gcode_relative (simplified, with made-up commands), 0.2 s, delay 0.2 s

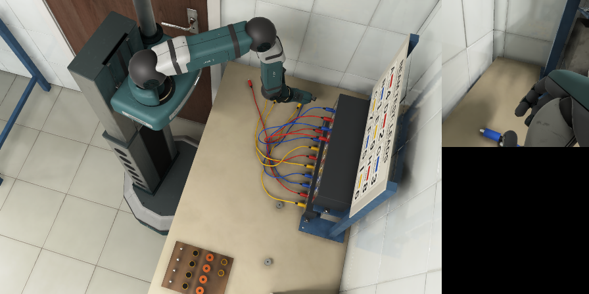R 463 409 897, -7 53 -84, 99 10 -2, 13, tips 17 27 107, 17 67 108, 6 43 74. Base. Camera 575 -499 2420, -18 33 -93, 88 47 -1

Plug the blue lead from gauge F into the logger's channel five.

G91 G1 X0.2 Y-0.4 Z-5.9 A0.0 B0.0 C0.0 S12.5
